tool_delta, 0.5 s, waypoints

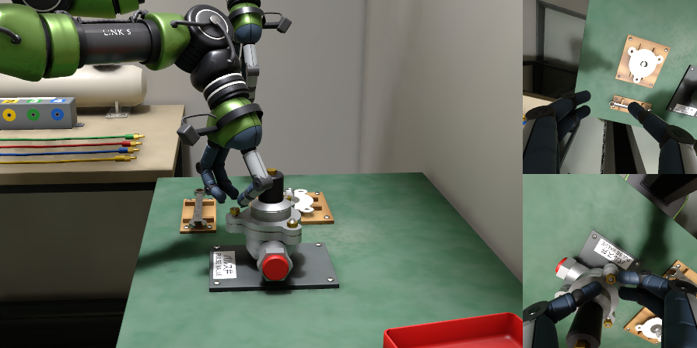R -38 353 924, 0 100 0, -66 0 75, 19, tips 0 -18 129, 12 17 131, -12 17 131. L -28 255 1245, 0 100 0, 23 -1 -97, 52, tips 0 34 145, 12 -35 147, -12 -35 146. Base. Camera 457, 0 32 95, 100 0 0

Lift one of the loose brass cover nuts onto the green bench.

R501500513500500500500t500500500i500500500m500500500 L501499500501500500506t500504500i500497500m500498500 B500500500
